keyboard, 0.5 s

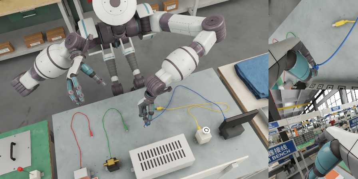R -231 731 473, 59 50 -63, -51 -37 -78, 119, tips 21 -14 152, 30 130 154, 6 130 155. L -11 1107 497, 2 67 -74, 61 -60 -53, 0, tips 21 -45 152, 24 -72 154, 9 -56 78. Camera 1214, -6 84 54, 100 8 0

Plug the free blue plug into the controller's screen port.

L> d37 f21 s61 k8 q26 l18
